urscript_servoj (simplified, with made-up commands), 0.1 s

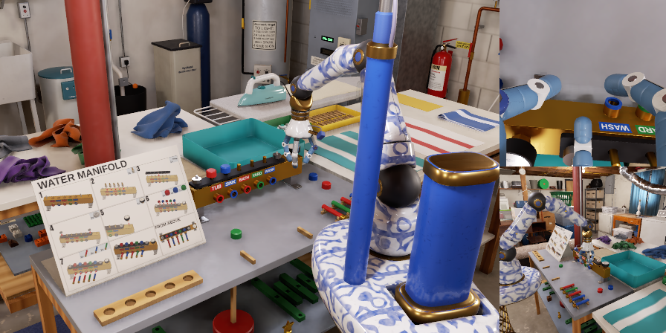R joints 2 31 18 94 -10 56 -72, 539 91 147, 0 1 -100, -2 100 1, 45, tips 0 -30 146, 26 15 147, -26 15 147. Torso joints 579. Base. Camera -983 645 856, 88 -23 -41, -24 -97 2
servoj([0.0421, 0.5453, 0.3084, 1.6459, -0.1825, 0.9806, -1.2595])
rq_move(175)
set_thumb([0.000, -0.030, 0.146])
set_index([0.026, 0.015, 0.147])
set_middle([-0.026, 0.015, 0.147])
set_torso([0.579])
set_base([0.000, 0.000, 0.0000])

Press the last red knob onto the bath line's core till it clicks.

servoj([0.1346, 0.6039, 0.2885, 1.6447, -0.2082, 0.9239, -1.3847])
set_thumb([0.000, -0.031, 0.146])
